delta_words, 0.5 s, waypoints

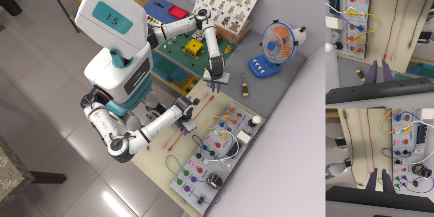R 60 907 262, 4 99 -13, 59 -13 -79, 18. L 269 942 526, 20 98 -2, -91 19 36, 18. Base. Camera 1096, -5 91 40, 100 6 0

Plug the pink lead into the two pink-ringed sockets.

R left 106 down 132 near 26 tipnear 16 ccw 10 tipleft 27 L left 39 down 101 away 41 tipaway 32 cw 15 tipright 7
